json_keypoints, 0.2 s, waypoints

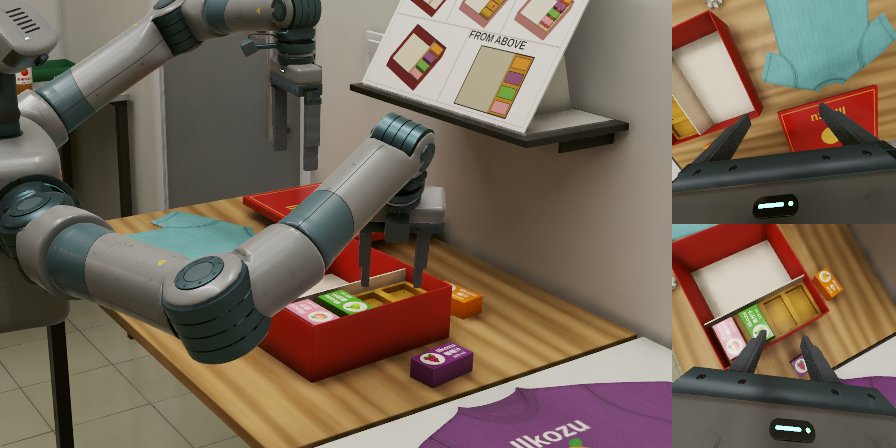R 528 -432 139, 20 41 -89, 90 -44 0, 64. L 557 -7 212, 0 0 -100, 0 100 0, 128. Base. Camera -155 -1658 714, 41 85 -33, 90 -43 2
{"right": {"points": [503.7, -482.1, 245.7, 490.2, -413.8, 139.2, 565.6, -450.9, 139.1]}, "left": {"points": [557.3, -7.3, 332.2, 557.0, 66.9, 212.3, 557.0, -81.1, 212.0]}, "base": [0.0, 0.0, 0.000]}

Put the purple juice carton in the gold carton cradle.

{"right": {"points": [510.7, -489.0, 246.8, 504.7, -422.7, 137.8, 575.9, -472.8, 138.3]}, "left": {"points": [557.1, -7.3, 332.2, 556.9, 66.8, 212.3, 557.0, -81.2, 212.1]}}
